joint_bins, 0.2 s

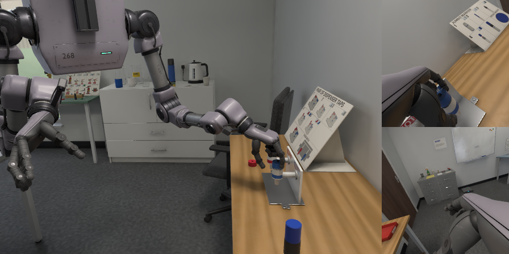R joints -8 5 143 163 82 -97, 456 -212 290, 68 29 -67, 37 -93 -2, 96, tips 15 -12 123, 26 105 124, 5 106 125, -16 106 122, -40 102 103. L joints -3 14 100 -14 -52 36, 509 404 120, 24 11 -97, -87 -41 -26, 30, tips 15 -18 124, 24 -82 126, 5 -43 74, -11 -40 66, -27 -38 60. Torso joints 557. Base. Camera 1054 -287 525, -78 55 -30, 58 81 -5

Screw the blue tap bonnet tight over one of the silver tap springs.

127 128 128 128 128 128 255 128 128 128 128 128 128 128 128 128 128 128 128 128 128 128 124 117 132 104 120 144 76 128 128 128 128 130 128 128 128 128 128 128 128 128 128 128 128 128 128 128
